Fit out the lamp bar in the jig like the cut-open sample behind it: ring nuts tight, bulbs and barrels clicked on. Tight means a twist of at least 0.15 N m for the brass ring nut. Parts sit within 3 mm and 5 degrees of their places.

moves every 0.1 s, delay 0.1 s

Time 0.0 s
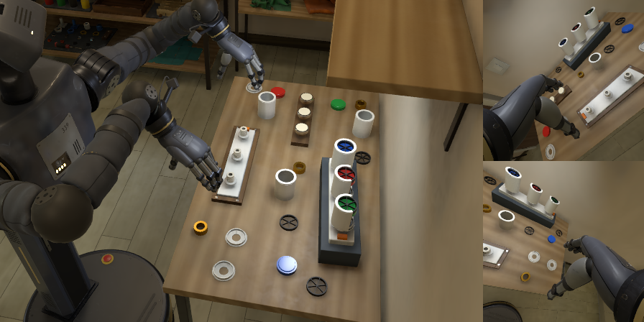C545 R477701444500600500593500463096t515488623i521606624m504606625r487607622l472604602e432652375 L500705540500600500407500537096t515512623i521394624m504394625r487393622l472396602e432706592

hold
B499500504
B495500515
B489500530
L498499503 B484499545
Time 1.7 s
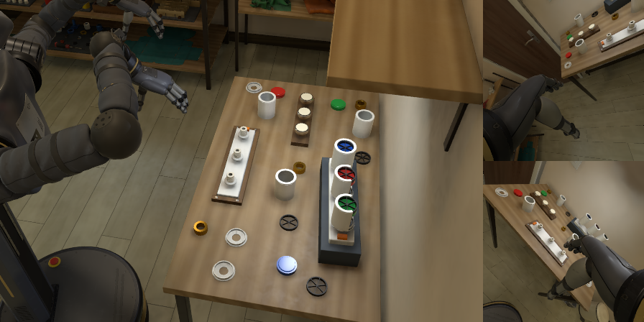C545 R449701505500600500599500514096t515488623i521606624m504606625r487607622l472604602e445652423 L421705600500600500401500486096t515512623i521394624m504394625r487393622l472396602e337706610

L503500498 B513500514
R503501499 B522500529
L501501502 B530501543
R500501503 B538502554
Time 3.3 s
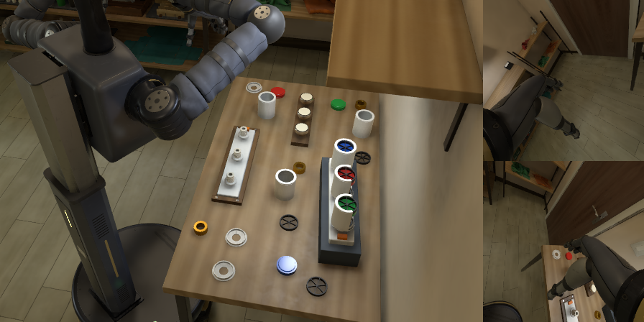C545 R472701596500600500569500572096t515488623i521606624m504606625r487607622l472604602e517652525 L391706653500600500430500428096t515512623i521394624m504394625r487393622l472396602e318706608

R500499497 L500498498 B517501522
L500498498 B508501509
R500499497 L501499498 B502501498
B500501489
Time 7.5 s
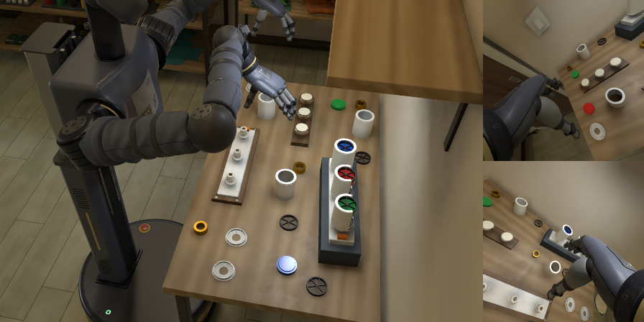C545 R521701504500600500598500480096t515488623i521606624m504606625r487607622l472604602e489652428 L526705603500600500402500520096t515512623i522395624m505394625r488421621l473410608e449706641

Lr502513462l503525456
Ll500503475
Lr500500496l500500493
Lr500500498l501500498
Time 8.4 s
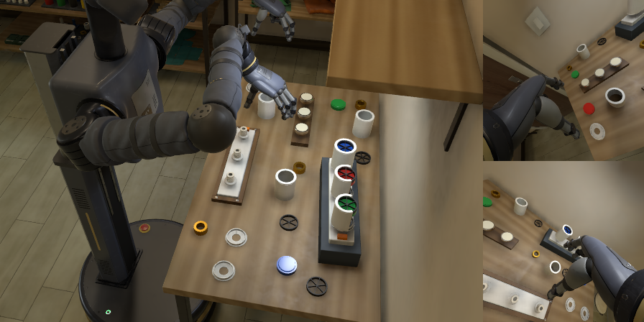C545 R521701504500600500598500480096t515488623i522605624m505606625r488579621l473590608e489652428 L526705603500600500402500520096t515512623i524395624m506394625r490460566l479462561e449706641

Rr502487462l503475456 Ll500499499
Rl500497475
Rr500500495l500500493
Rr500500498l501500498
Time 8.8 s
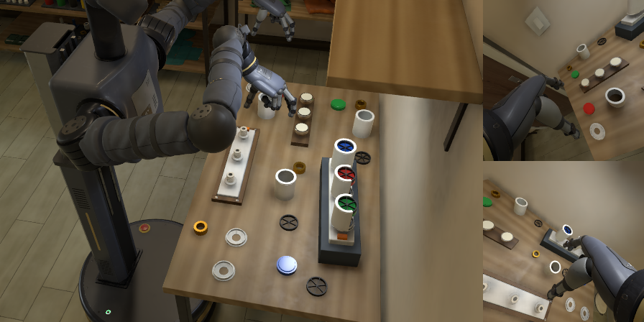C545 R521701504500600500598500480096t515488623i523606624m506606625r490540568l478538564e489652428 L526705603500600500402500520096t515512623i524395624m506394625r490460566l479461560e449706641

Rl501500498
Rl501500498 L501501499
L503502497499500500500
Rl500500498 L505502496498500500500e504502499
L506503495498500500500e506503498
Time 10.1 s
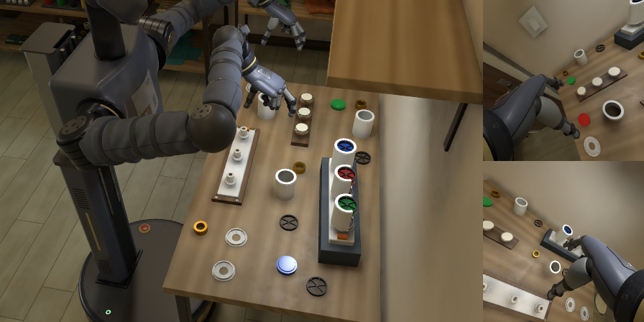C545 R521701504500600500598500480096t515488623i523606624m506606625r490540566l479539560e489652428 L535710595498600492402499519096t515512623i524395624m506394625r490460566l479461560e457707639

L516507486497499500500e513500496
L516508486497499501500e513499496
L515508486e514498496
L516508486498499501500e513497497
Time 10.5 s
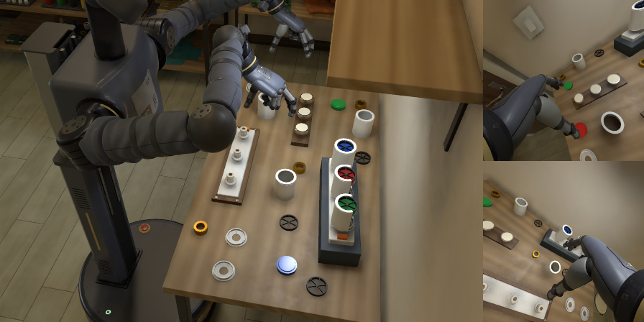C545 R521701504500600500598500480096t515488623i523606624m506606625r490540566l479539560e489652428 L542713589496599488402499518096t515512623i524395624m506394625r490460566l479461560e462706638

L516508486
L516508486499498500500e515495495
L516508487e513494496
L516508489500498500500e512492497
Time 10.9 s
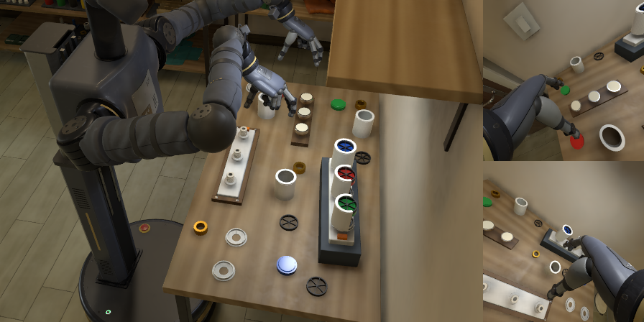C545 R521701504500600500598500480096t515488623i523606624m506606625r490540566l479539560e489652428 L549717583495599486401498517096t515512623i524395624m506394625r490460566l479461560e469704636

L515509491501498501500e511490498
L514509493501497501500e510490498
L514508495501497500500e509489498
L514508497502497500500e509488498
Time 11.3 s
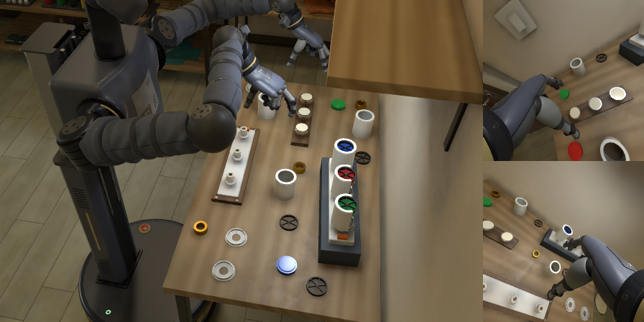C545 R521701504500600500598500480096t515488623i523606624m506606625r490540566l479539560e489652428 L555720579494599487401496514096t515512623i524395624m506394625r490460566l479461560e474701635

L513508499502496499500e508487498
L512508501502496499500e507488498
L512508503502496499500e505489499
L511507505503496499500e506489498
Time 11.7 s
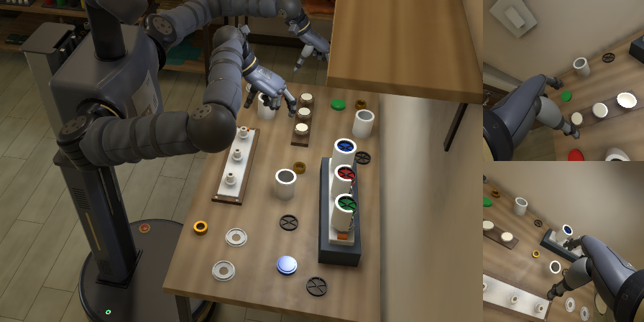C545 R521701504500600500598500480096t515488623i523606624m506606625r490540566l479539560e489652428 L561724579495599489400496508096t515512623i524395624m506394625r490460566l479461560e477696634

L510506506503496499500e504489499
L510506508502496499500e502489500
L509505509503496499500e502489500
L508505510503496499500e502490500
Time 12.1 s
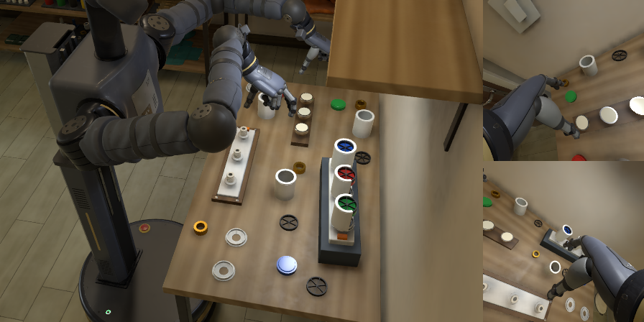C545 R521701504500600500598500480096t515488623i523606624m506606625r490540566l479539560e489652428 L566727582497600493400497502096t515512623i524395624m506394625r490460566l479461560e479691634

L507504510502496499500e500491501
L506504511502496499500e500491501
L506503511502496499500e501492500
L505503510502496499500e501495500
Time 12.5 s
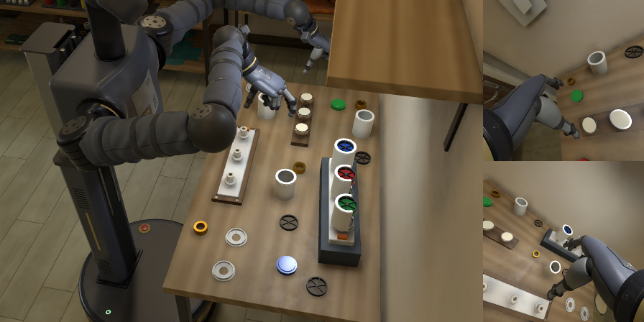C545 R521701504500600500598500480096t515488623i523606624m506606625r490540566l479539560e489652428 L569729586498600496400498496096t515512623i524395624m506394625r490460566l479461560e479687634

L504502508502497499500e500496501
L503502508502498499500e500496501
L503501507501498500500e500496501
L502501506501498500500e500497501
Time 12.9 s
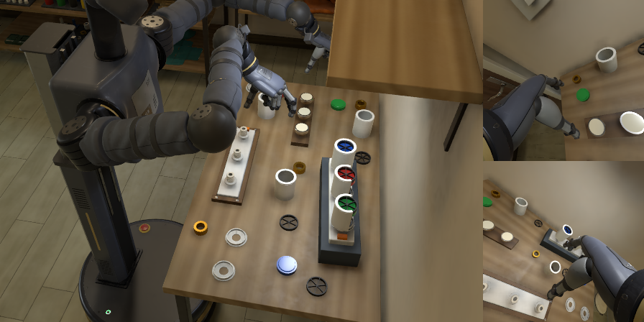C545 R521701504500600500598500480096t515488623i523606624m506606625r490540566l479539560e489652428 L571730590500600499400500492096t515512623i524395624m506394625r490460566l479461560e479685634

L501501503e500497501
L501501502e500498501
hold
hold
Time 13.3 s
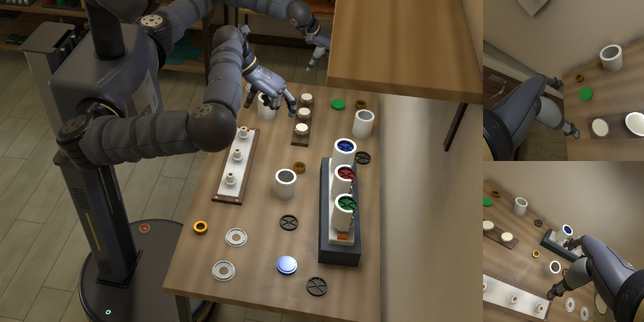C545 R521701504500600500598500480096t515488623i523606624m506606625r490540566l479539560e490652428 L572731592500600500401500490096t515512623i524395624m506394625r490460566l479461560e479684634

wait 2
R498501501501500501500
R496503503504501503500
R493506505507502505500e499503497
R489509508510503508500e497500494
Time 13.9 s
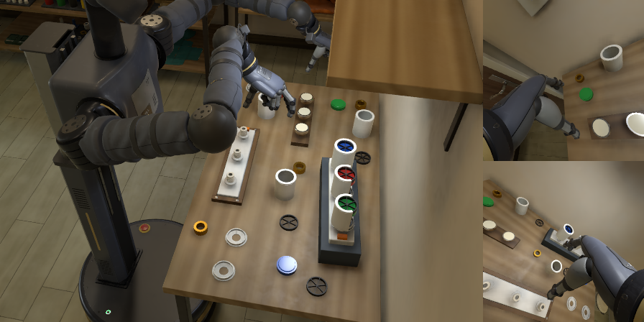C545 R520701505498600502598502480096t515488623i523606624m506606625r490540566l479539560e490652428 L572731593500600500401500490096t515512623i524395624m506394625r490460566l479461560e479684634

R485510511513504511500e497500493
R481509514516505514500e498503491
R477509516519507517500e498505489
R473507519522510520500e498506488
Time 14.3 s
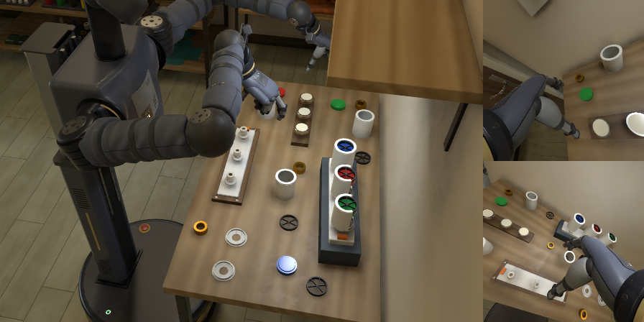C545 R513705510483596521595521477096t515488623i523606624m506606625r490540566l479539560e489653425 L572731593500600500401500490096t515512623i524395624m506394625r490460566l479461560e479684634

R471503521524513523500e497506487
R469498522525516526500e496506485
R470491523527519530500e495507484
R472483524528522534500e495508483
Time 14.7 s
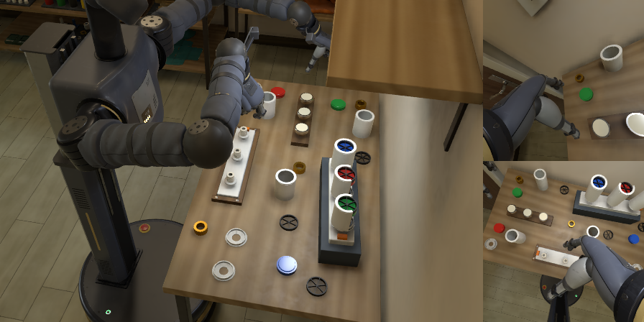C545 R500706520462574556576559474096t515488623i523606624m506606625r490540566l479539560e488655420 L572731592500600500401500490096t515512623i524395624m506394625r490460566l479461560e479684634

R477476523528525538500e494508483
R484469520527528541500e493509482
R493464516526531545500e493511482
R504461511526533548500e492511481
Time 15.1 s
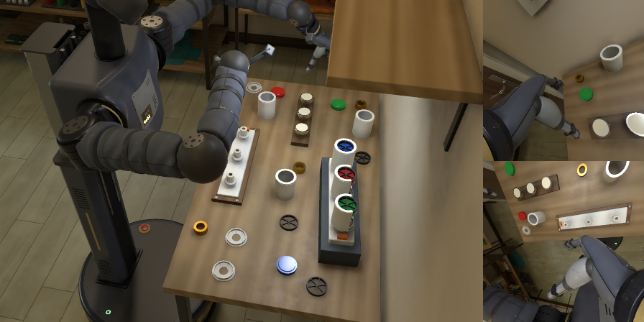C545 R490694531463522591524596487096t515488623i523606624m506606625r490540566l479539560e485658413 L572731592500600500401500490096t515512623i524395624m506394625r490460566l479461560e479684634

R516462505525534551500e491510481
R527466497524534553500e491512482
R536472489523535555500e490512481
R543482481523536557500e489512481
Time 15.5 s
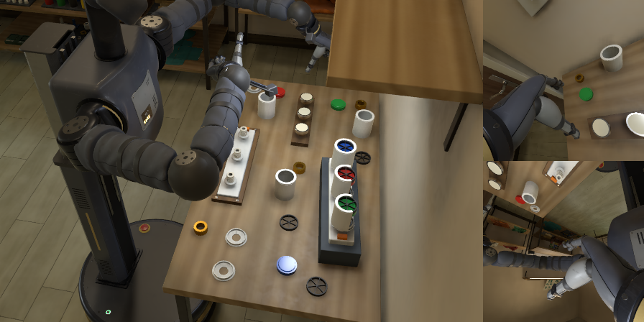C545 R498677534515477596455585527096t515488623i523606624m506606625r490540566l479539560e482662405 L572731592500600500401500490096t515512623i524395624m506394625r490460566l479461560e479684634

R547493473522536557500
R548505466521535557500
R545516460521535556500
R538528456520535554500
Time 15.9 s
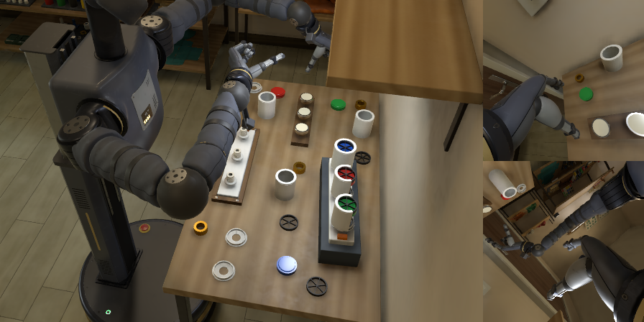C545 R520673523576493565437518576096t515488623i523606624m506606625r490540566l479539560e477666397 L572731592500600500401500490096t515512623i524395624m506394625r490460566l479461560e479684634

R530537454518534552500
R521542453516534549500
R511546454515533546500
R502548456513532543500
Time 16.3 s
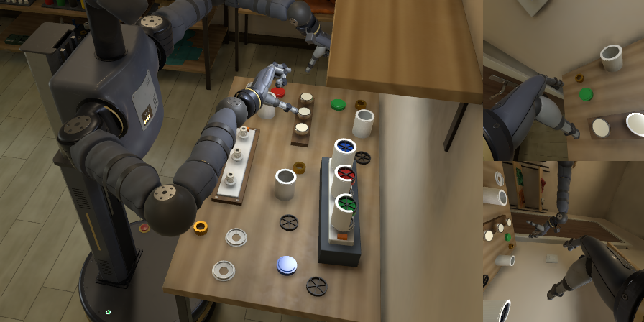C545 R534690502584547526492463593096t515488623i523606624m506606625r490540566l479539560e471669391 L572731592500600500401500490096t515512623i524395624m506394625r490460566l479461560e479684634

R494547459511531540500
R487543462509529536500
R482539466507526532500
R480534470505523528500
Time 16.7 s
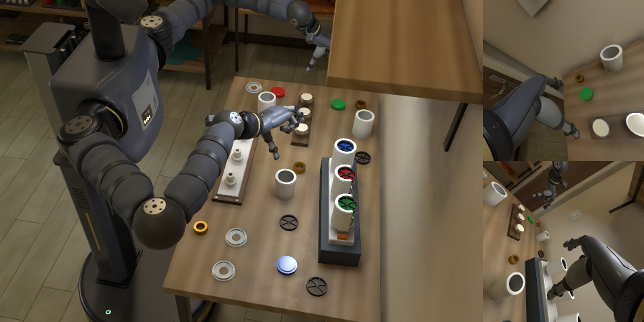C545 R531712483550587506555463574096t515488623i523606624m506606625r490540566l479539560e467673386 L572731592500600500401500490096t515512623i524395624m506394625r490460566l479461560e479684634

R479528475503521524500
R479523480502518521500
R481518484501514517500
R485514487500511513500
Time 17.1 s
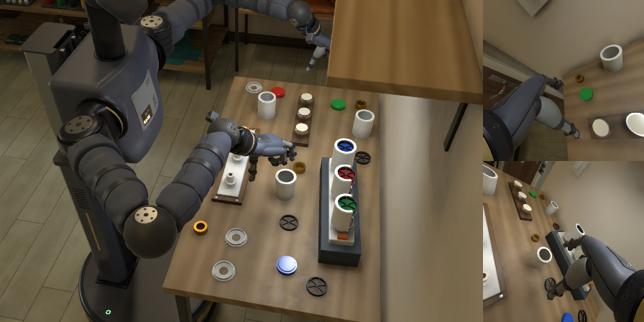C545 R521725472516599501585486550096t515488623i523606624m506606625r490540566l479539560e463675383 L572731592500600500401500490096t515512623i524395624m506394625r490460566l479461560e479684634

R489509491500507509500
R494505496500504505500
R498502498
hold
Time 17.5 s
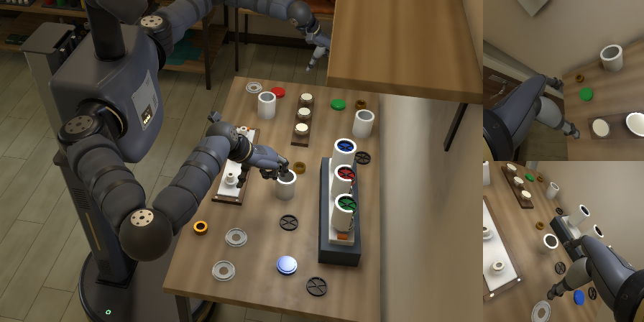C545 R516729468502600501592498539096t515488623i523606624m506606625r490540566l479539560e462675382 L572731592500600500401500490096t515512623i524395624m506394625r490460566l479461560e479684634

hold
hold
R495505494500496500500t500508501i500489501m500492500 L509505497500498500500t500492501i500511501m500508500
R490512487500492500500t500512501i500485501m500488500 L519511495500496500500t500488501i500515501m500512500
R486520479500489500500t500512501i501487500m500488500 L529517493500494500500t500488501i500513500m500512500e526501484
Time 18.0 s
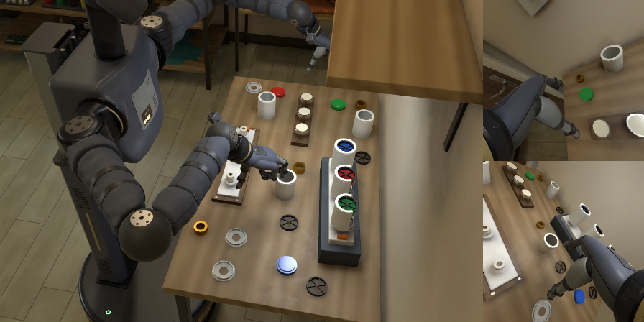C545 R515730467501600500591498541096t515489624i523603625m506605625r490540566l479539560e460676382 L573731592500600500401500489096t515511623i524397625m506395625r490460566l479461560e481684633

R484523475500486500500t500512500i501490500m500488500 L536520491500493500500t500488500i500511500m500512500e532501477
R482525474500485500500t500506500i500495500m500495500 L540521490501492499500t500487500i500512500m500512500
R481524474501485500500t500506500m500495500 L541522490501492499500t500487500i500512500m500512500
R482524475501485500500t500506500i500497500l500500499 L539522491500492499500t500490500i500505500m500511500
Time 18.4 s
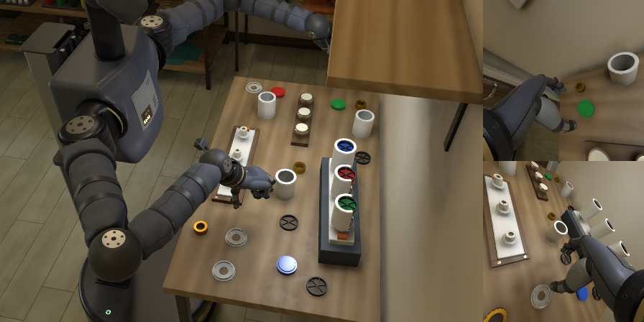C545 R508740457501600501582499558069t515505624i524587625m506590625r490540566l479539560e446681374 L588739589500600500402500479066t515494624i524415626m506412625r490460566l479461560e494685624

R484522476500486500500t501523499i499489500m500489499r500501498l500500498 L536519492500493499500t500496500i500503500m500505500
R487518481499489500500t500506500i500496500m500497500r500501500l500500499 L528515494500495499500t500497500m500504500
R490512487500492500500t500495500i500503500m501500500 L519511495500496499500t500496500i500504500m500503500
R494506494r500500501l500500501 L510506498t501480496i499511498m500510497r500500498l500500498
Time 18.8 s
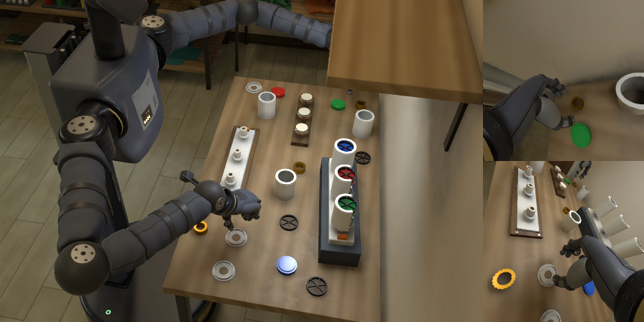C545 R502749447501600501569498573046t516520624i523579625m506582625r490541565l478539559e433685370 L603747585500600500405500470048t515485624i524422625m506421625r490460566l479461560e505690611

Rm500502500 Lt500499500i500499500m501500500r500499500l501500500
R500500500 Li500497500r500500501
Lt499510502r500500501l500500501
R500502500 L500502500i500498500m500498500
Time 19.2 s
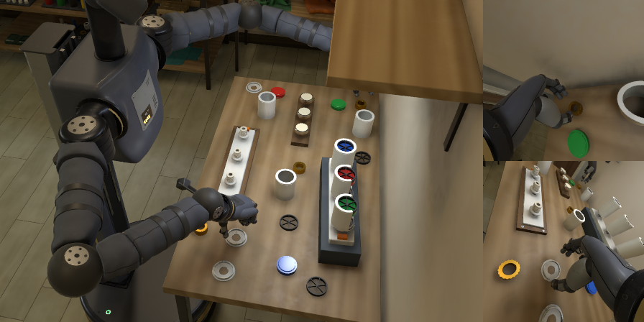C545 R500750446501600502566498575063t515508624i524586625m506586625r490541566l478539560e431685370 L605749585500600500405500468039t515479624i524425625m507425625r490460566l479461559e507691608

R500512500499499500500 L500512501501500501500t500502500
R500522500 L500522502
R501525500 L500525501
R501522500 L500520501e501506497
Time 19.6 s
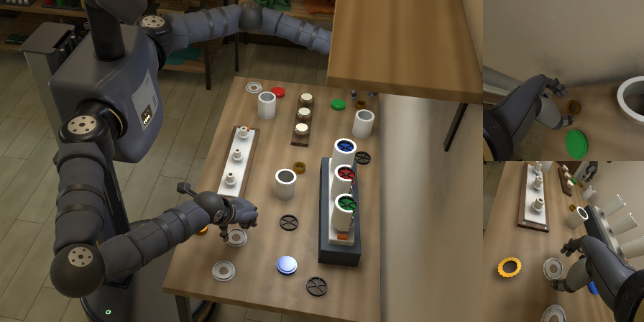C545 R500755445501600501566499575063t515508624i524586625m506586625r490541566l478539560e432687370 L605754585500600501405500468046t515484624i524423625m507423625r490460566l478461560e508693607

R500516500 L500513500e500502498
R499509500t500505500i500496500m500496500 L500506500t500495500i500504500m500504500
R499504499t500513500i500488500m500488500 L500503500t500488500i500511500m500512500
R499505499m500488500 Lt500488500i500512500
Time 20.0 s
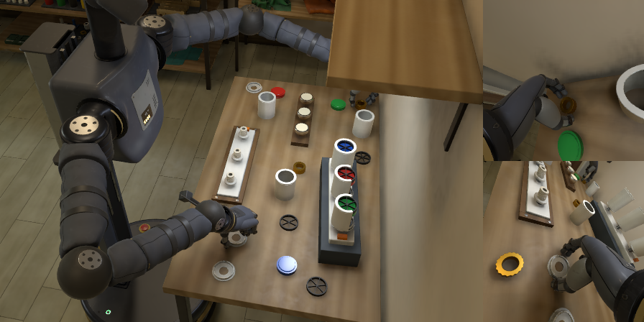C545 R500762446501600501566499575063t515507624i523585625m506585625r490541566l478539560e434689371 L605760585500600501405500468045t515483624i524423625m507423625r490460566l478461560e508695606

Rt501507500i500499500m500499500 Lt500497500i500501500m500501500
Rt501513499i500498499m500499499r500500498l501500498 Lt501494498i499501499m500499499r500500498l501500498
Rr500500497 Lt502488496i499503498m499501498r500500497
Rt501510500i500499500l501500497 Li499506499m499504499r500500497l501500497
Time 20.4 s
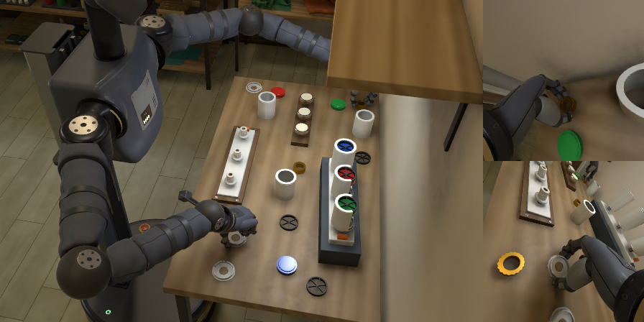C545 R500762445501600500566499575051t515512624i524577625m506578625r490541566l478539559e434689371 L605760585500600501405500468032t515476625i524429625m507430625r490460566l479461559e508695606

Rt501510499i500498500m500498500r500500497 Lt501489497i499509498m500506498r500500497
Rt501510499i500497500m500497500r500500497l500500498 Lt501490498r500500497l501500497
R500504500t501511499i499495500m500496500l500500498 Lr500500497
R500496501501499500500t501513499i499494500m500495499r500500497l500501498 Lt501489498m500505499r500500497l500500498
